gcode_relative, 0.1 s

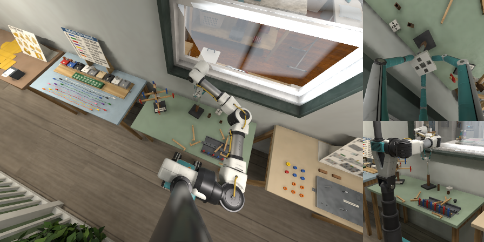R 644 131 328, 10 -2 -99, -31 95 -5, 59, tips 0 -37 199, 28 16 198, -33 19 199. Base. Camera 39 21 1179, 35 15 -92, 39 -92 0

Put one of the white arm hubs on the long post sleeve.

G91 G1 X-0.1 Y-3.1 Z-6.3 A0.0 B0.0 C0.0 S44.0
